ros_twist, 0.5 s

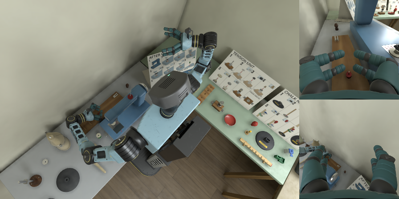R 304 -265 574, 78 56 -28, 61 -79 10, 112, tips 19 -66 131, 19 66 131, -19 66 131, -19 -66 131. L 432 139 55, -20 -92 -34, -98 21 0, 16, tips 19 16 109, 19 -16 110, -19 -16 109, -19 16 109. Base. Camera -2 308 1290, 18 -35 -92, -73 -68 12

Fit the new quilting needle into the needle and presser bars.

right_twist: {linear: {x: 0.000, y: 0.000, z: 0.001}, angular: {x: 0.00, y: 0.00, z: 0.00}}
right_gripper: {position: 0.112}
right_thumb: {thumb_x: 0.000, thumb_y: 0.000, thumb_z: 0.000}
right_index: {index_x: 0.000, index_y: 0.000, index_z: 0.000}
right_middle: {middle_x: 0.000, middle_y: 0.000, middle_z: 0.000}
right_ring: {ring_x: 0.000, ring_y: 0.000, ring_z: 0.000}
left_twist: {linear: {x: 0.002, y: 0.008, z: -0.021}, angular: {x: 0.00, y: 0.00, z: 0.00}}
left_gripper: {position: 0.017}
left_thumb: {thumb_x: 0.000, thumb_y: 0.000, thumb_z: 0.000}
left_index: {index_x: 0.000, index_y: 0.000, index_z: 0.000}
left_middle: {middle_x: 0.000, middle_y: 0.000, middle_z: 0.000}
left_ring: {ring_x: 0.000, ring_y: 0.000, ring_z: 0.000}
cmd_vel: {linear: {x: 0.000, y: 0.000}, angular: {z: 0.000}}
